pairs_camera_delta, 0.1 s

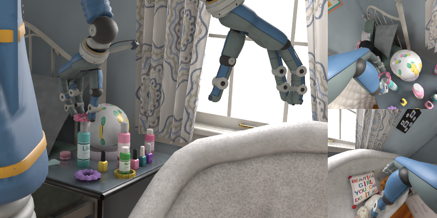R 211 -37 1290, -5 98 21, 97 -1 24, 154, tips 26 -17 196, 37 167 199, 7 168 200, -22 168 194. L -260 8 1763, -2 97 24, 69 19 -70, 54, tips 26 -33 198, 42 -113 199, 11 -113 199, -19 -69 90. Camera 585, 5 -98 -22

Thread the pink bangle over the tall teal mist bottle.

R: position x=+0 y=+0 z=+0 | L: position x=-1 y=+29 z=+6 rotation rx=-0.7 ry=+0.1 rz=-0.7 grip=-15 thumb thumb_x=+1 thumb_y=-6 thumb_z=+0 index index_x=+0 index_y=+3 index_z=+0 middle middle_x=+0 middle_y=+1 middle_z=-1 ring ring_x=+0 ring_y=+0 ring_z=+0
